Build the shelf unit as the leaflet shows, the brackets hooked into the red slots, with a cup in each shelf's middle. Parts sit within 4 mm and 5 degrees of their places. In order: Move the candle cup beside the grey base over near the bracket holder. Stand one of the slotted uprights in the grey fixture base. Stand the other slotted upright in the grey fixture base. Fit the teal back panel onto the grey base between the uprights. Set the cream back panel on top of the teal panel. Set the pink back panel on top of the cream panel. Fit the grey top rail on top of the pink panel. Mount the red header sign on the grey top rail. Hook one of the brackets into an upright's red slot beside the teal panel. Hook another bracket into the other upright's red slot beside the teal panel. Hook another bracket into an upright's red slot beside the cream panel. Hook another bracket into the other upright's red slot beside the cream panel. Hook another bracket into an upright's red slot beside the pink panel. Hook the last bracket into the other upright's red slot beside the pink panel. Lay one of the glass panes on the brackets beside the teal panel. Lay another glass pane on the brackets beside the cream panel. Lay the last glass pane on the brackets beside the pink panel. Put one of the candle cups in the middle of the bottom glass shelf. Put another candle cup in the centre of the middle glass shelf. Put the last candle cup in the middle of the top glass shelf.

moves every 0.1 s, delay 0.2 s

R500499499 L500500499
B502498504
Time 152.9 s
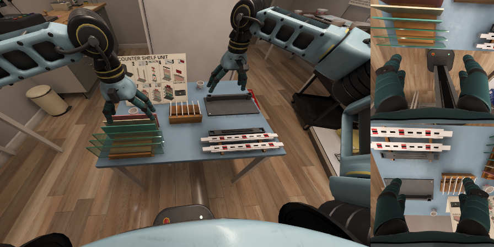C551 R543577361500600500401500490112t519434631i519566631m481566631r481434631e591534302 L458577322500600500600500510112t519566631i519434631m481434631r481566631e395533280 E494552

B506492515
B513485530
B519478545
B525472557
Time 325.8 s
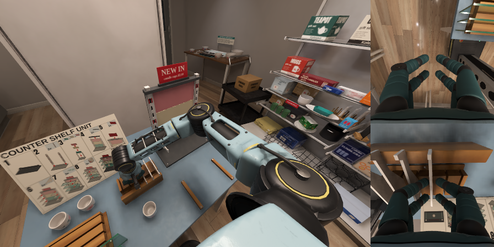C540 R440646328484597521420500441011t518487631i519514631m481514631r481486631e518567337 L381602183500600500577500564012t519515631i519486631m481486631r481514631e437560132 E460540

hold
R502501501t500504500i500495500
Rt500504500i500495500m500495500r500505500
Rt500499500i500499500m500495500r500505500
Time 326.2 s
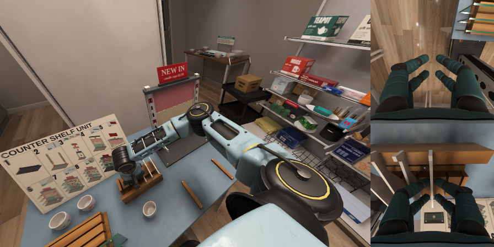C540 R440647328485597521419500441004t519491631i519511631m481511631r481489631e517566337 L381602183500600500577500564012t519515631i519486631m481486631r481514631e436560132 E460540

Rm500500499r500505500
Rt500504498i500492497m500493497r500506497
Rt500513494i500479490m500481490r500518490
Rt500521489i500469481m500469481r500528481
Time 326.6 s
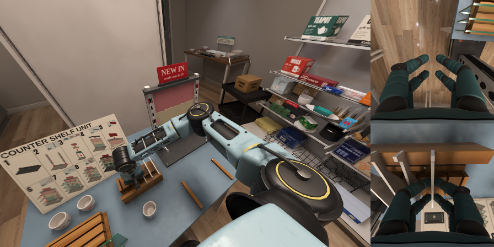C540 R440647328484597521420500441002t519491631i519510632m481509632r481492632e517566337 L381602183500600500577500564012t519515631i519486631m481486631r481514631e436560132 E460540

Rt500522488i500468478m500467478r500530479
Rm500468478
R501493500
R501485500t500520488
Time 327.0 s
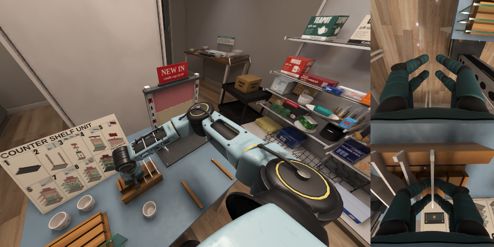C540 R440647328484597521420500441000t519494630i519507631m481507631r481494630e517566337 L381602183500600500577500564012t519515631i519486631m481486631r481514631e436560132 E460540

R501471500
R502459500
R504448502
R508442506500500501500
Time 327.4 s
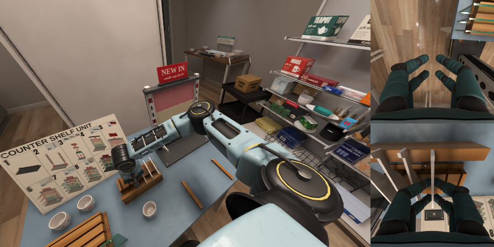C540 R440643328484596521420499441000t519494630i519507631m481507631r481494630e518564337 L381602183500600500577500564012t519515631i519486631m481486631r481514631e437560132 E460540

R518443515500500502500e527474509
R529448524499500502500e542474511
R540457532499500502500
R547465537499500502500
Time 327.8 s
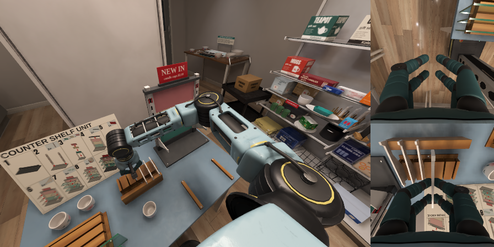C540 R442626330483596521420499441000t519494630i519507631m481507631r481494630e524557340 L381602183500600500577500564012t519515631i519486631m481486631r481514631e437560132 E460540

R551472539
R553477541
R554480541
R555483542500501500500e556497492
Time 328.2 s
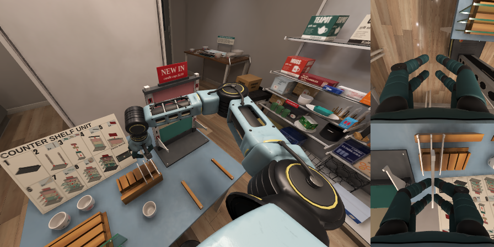C540 R455613341480596520420496440000t519494630i519507631m481507631r481494630e542551343 L380602183500600500577500564012t519515631i519486631m481486631r481514631e436560132 E460540

R555485543
R555487543
R555488543500500500500
R555489543
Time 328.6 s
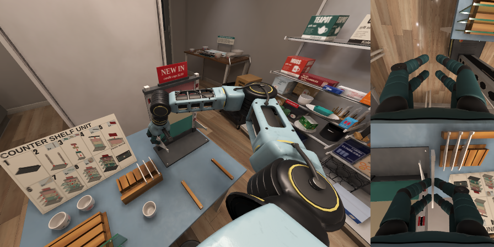C540 R473607355480596520420495441000t519494630i519507631m481507631r481494630e561550340 L380602183500600500577500564012t519515631i519486631m481486631r481514631e436560132 E460540

R554490544500500499500
R554491544
R553493545
R553495545501500498500
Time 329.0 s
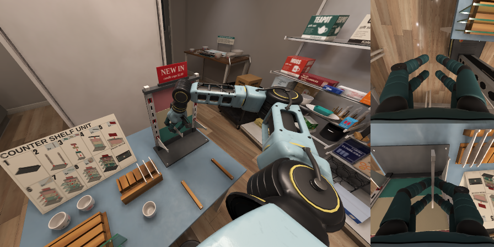C540 R490603369480596519420495441000t519494630i519507631m481507631r481494630e575552335 L380602183500600500577500564012t519515631i519486631m481486631r481514631e436560132 E460540

R553496546
R552498546501500498500
R551499547501500498500
R548501547501500497500
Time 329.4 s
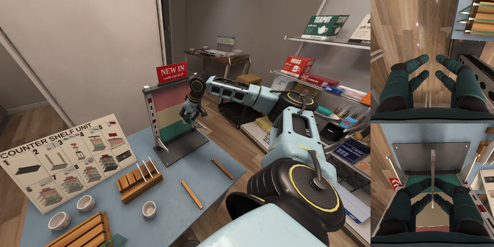C540 R508601384481596520420496440000t519494630i519507631m481507631r481494630e582554331 L380602183500600500577500564012t519515631i519486631m481486631r481514631e436560132 E460540

R542502542e495497502
R533503534e495497503
R521501521e496498503
Re498497500
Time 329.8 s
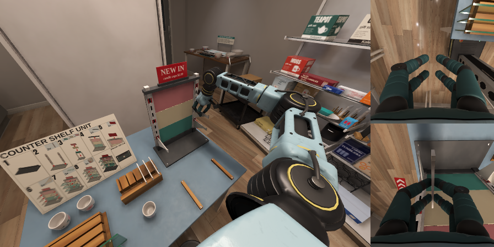C540 R524601400483597519420498440000t519494630i519507631m481507631r481494630e582554330 L380602183500600500577500564012t519515631i519486631m481486631r481514631e436560132 E460540

hold
hold
R500499499501500499500
hold
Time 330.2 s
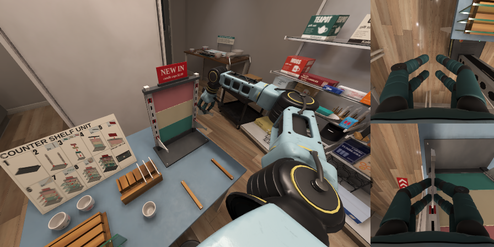C540 R529602405484597520420499440000t519494630i519507631m481507631r481494630e582553331 L380602183500600500577500564012t519515631i519486631m481486631r481514631e436560132 E460540

hold
hold
hold
R500499499
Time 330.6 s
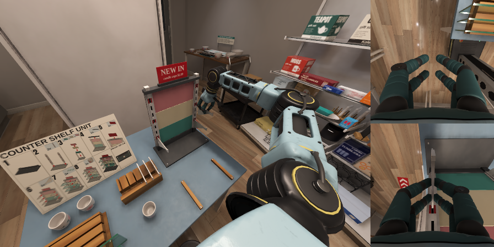C540 R529602405485597521420500440000t519494630i519507631m481507631r481494630e582553331 L380602183500600500577500564012t519515631i519486631m481486631r481514631e436560132 E460540

R499499498
hold
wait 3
R499499504498500499500
R497498508497500498500t500519489i500468478r500530479
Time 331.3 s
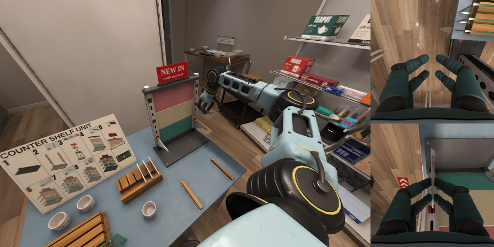C540 R529602405485597521420500440000t519494630i519507631m481507631r481494630e582553331 L380602183500600500577500564012t519515631i519486631m481486631r481514631e436560132 E460540

R495498510496499498500
R494498509
R494498507
R495498506
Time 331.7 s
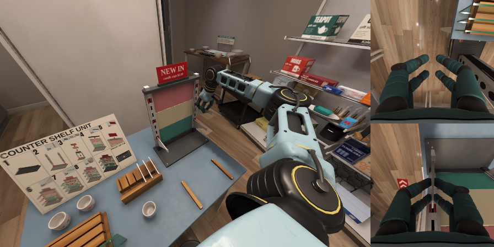C540 R528602407486598517420499440000t519494630i519507631m481507631r481494630e578552333 L380602183500600500577500564012t519515631i519486631m481486631r481514631e436560132 E460540

R496499506
R495499506
R497500504
R498501502
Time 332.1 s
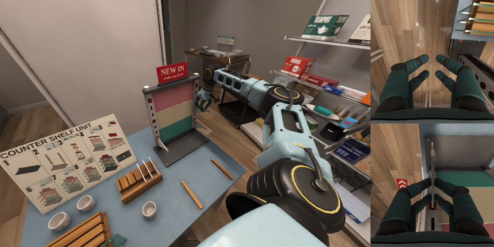C540 R526601410486598516420499439000t519494630i519507631m481507631r481494630e574552335 L380602183500600500577500564012t519515631i519486631m481486631r481514631e436560132 E460540

R500503500501500500500
R501505499502500501500
R501506499
R501506499
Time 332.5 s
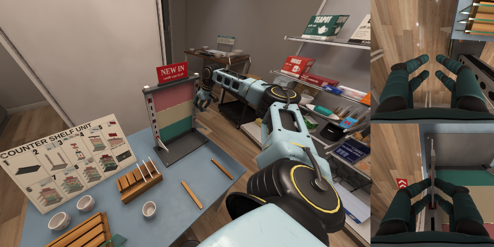C540 R525602411486598517420499439000t519494630i519507631m481507631r481494630e572552336 L380602183500600500577500564012t519515631i519486631m481486631r481514631e436560132 E460540

R501504498
hold
R502500497
R502500497
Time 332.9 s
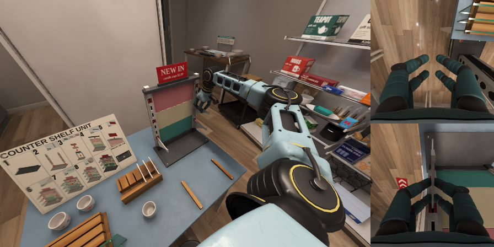C540 R525604411485597518420499439000t519494630i519507631m481507631r481494630e574552336 L380602183500600500577500564012t519515631i519486631m481486631r481514631e436560132 E460540

hold
hold
hold
Rt500515493i500475485m500475485r500524485
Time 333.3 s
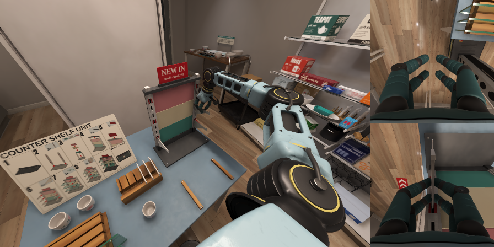C540 R526604410485597518420499440000t519494630i519507631m481507631r481494630e574553335 L380602183500600500577500564012t519515631i519486631m481486631r481514631e436560132 E460540

Rt500505498i500491496m500491496r500509496
Rt500499500i500501500m500501500r500499500
Rt500497500i500503500m500503500r500497500
Rt500495500i500505500m500505500r500495500
hold
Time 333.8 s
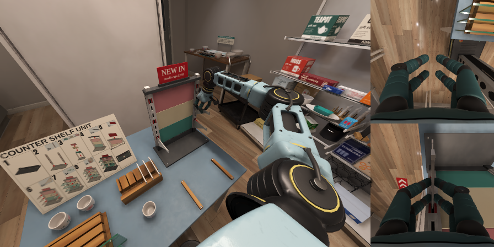C540 R526604410485597518420499440000t519493631i519509631m481508631r481493631e574553335 L380602183500600500577500564012t519515631i519486631m481486631r481514631e436560132 E460540

Rr500497500
Rt500498500m500502500r500497500
R501498499i500501500
R502492498t500498500
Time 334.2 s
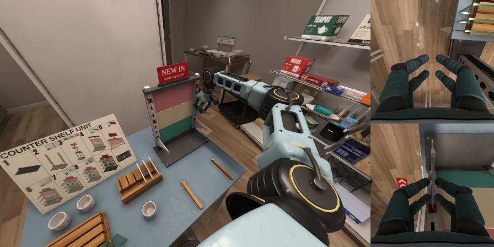C540 R526604410486597518420499439009t519488631i519513631m481513631r481488631e574553335 L380602183500600500577500564012t519515631i519486631m481486631r481514631e436560132 E460540

R503483496
R504472493
R504464490
R497465481501501501500
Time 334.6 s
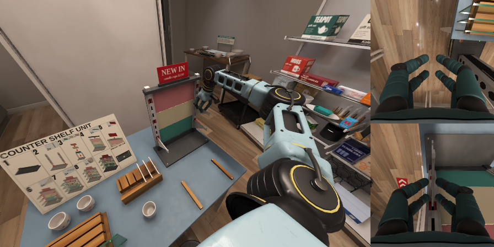C540 R526601410485597518420499439012t519486631i519514631m481514631r481486631e575552335 L380602183500600500577500564012t519515631i519486631m481486631r481514631e436560132 E460540

R487470472501502502500
R472486461501502502500
R461501455
R454513451500501501500
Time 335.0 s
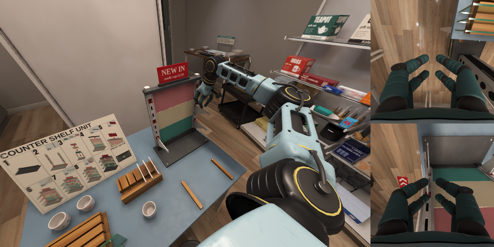C540 R524590403484597520420499441012t519486631i519514631m481514631r481486631e578551333 L380602183500600500577500564012t519515631i519486631m481486631r481514631e436560132 E460540

R452520451500501501500
R451523451
R451525451e487498507
R450526451
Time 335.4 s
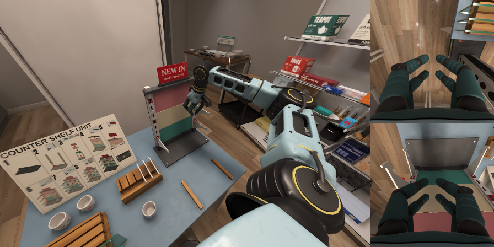C540 R509594389484596521419499442012t519486631i519514631m481514631r481486631e580552332 L380602183500600500577500564012t519515631i519486631m481486631r481514631e436560132 E460540

R450527452500500501500
R451527453
R451528453
R451529454
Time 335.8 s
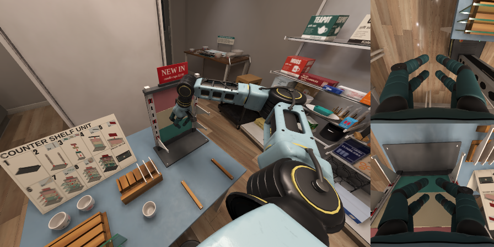C540 R493603373484596522418499442012t519486631i519514631m481514631r481486631e575551335 L380602183500600500577500564012t519515631i519486631m481486631r481514631e436560132 E460540

R451530454e459501513
R452531455
R453532456
R453533457500499500500
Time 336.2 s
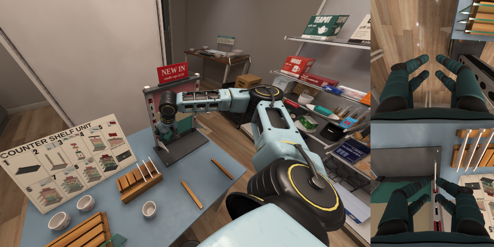C540 R476612358484596522418499442012t519486631i519514631m481514631r481486631e563552340 L380601183500600500577500564012t519515631i519486631m481486631r481514631e436559132 E460540

R453535458
R453537459
R455537461500499500500
R461534467
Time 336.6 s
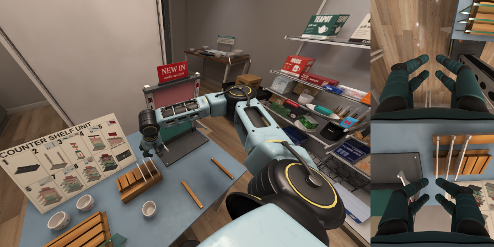C540 R460622345484596522419500442012t519486631i519514631m481514631r481486631e546553343 L380601183500600500577500564012t519515631i519486631m481486631r481514631e436560132 E460540

R469528474500499500500e460513492
R482518484
R492509492
hold
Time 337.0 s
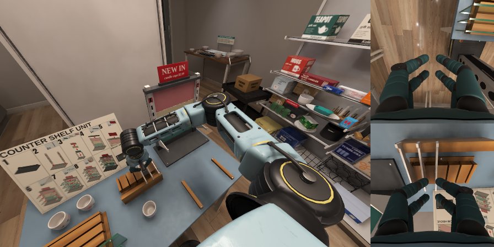C540 R448634334485597521419500441012t519486631i519514631m481514631r481486631e529559341 L381601183500600500577500564012t519515631i519486631m481486631r481514631e436560132 E460540

hold
hold
hold
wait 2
R502500501
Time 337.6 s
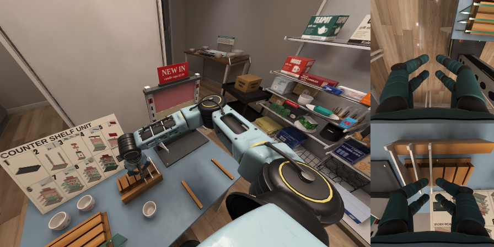C540 R446636333484596521419500441012t519486631i519514631m481514631r481486631e526561340 L380602183500600500577500564012t519515631i519486631m481486631r481514631e436560132 E460540

hold
hold
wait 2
R502505500499500500500
R502512500
